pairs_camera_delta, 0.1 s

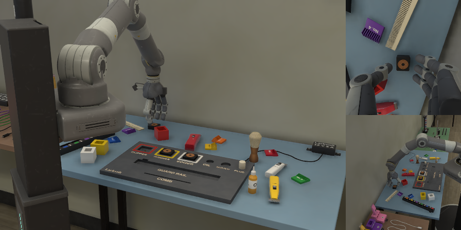R -88 12 1992, 0 94 34, 38 -31 87, 56, tips 0 -41 176, 30 39 178, 0 39 179, -30 38 178. Base. Camera 732, 0 -94 -33

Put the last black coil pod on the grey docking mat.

position x=+0 y=+9 z=+2 rotation rx=+0.1 ry=+0.1 rz=+0.0 grip=-6 thumb thumb_x=+0 thumb_y=+3 thumb_z=-1 index index_x=+0 index_y=-2 index_z=+0 middle middle_x=+0 middle_y=-3 middle_z=+0 ring ring_x=+0 ring_y=-1 ring_z=+0 | base forward=+0 left=+0 turn_left=+0.0
